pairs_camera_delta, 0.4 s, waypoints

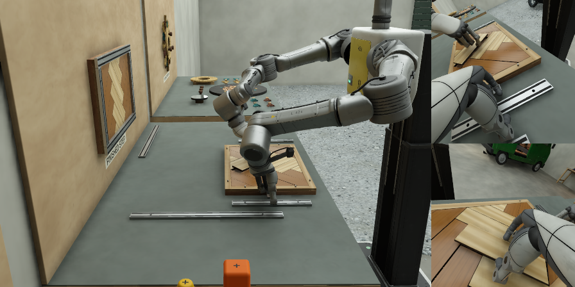R 153 57 1504, 15 85 51, 69 28 -67, 26, tips 15 21 122, 17 77 124, 7 48 68, -11 46 60. L 178 171 1235, 25 95 19, -5 21 -98, 27, tips 15 -20 122, 17 -80 123, 7 -47 80, -11 -44 71. Base. Camera 579, -2 -95 -32

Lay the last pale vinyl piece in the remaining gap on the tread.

R: position x=-4 y=+7 z=-8 rotation rx=+0.0 ry=+0.1 rz=-0.2 grip=-15 thumb thumb_x=+1 thumb_y=+13 thumb_z=-3 index index_x=+2 index_y=-13 index_z=-4 middle middle_x=+0 middle_y=+0 middle_z=+0 ring ring_x=+0 ring_y=+0 ring_z=+0 | L: position x=+0 y=+8 z=+3 rotation rx=+0.5 ry=+0.1 rz=-0.4 grip=-4 thumb thumb_x=+0 thumb_y=-3 thumb_z=+0 index index_x=+0 index_y=+3 index_z=+0 middle middle_x=+0 middle_y=+1 middle_z=+0 ring ring_x=+0 ring_y=+0 ring_z=+0 | base forward=-1 left=-1 turn_left=+0.0
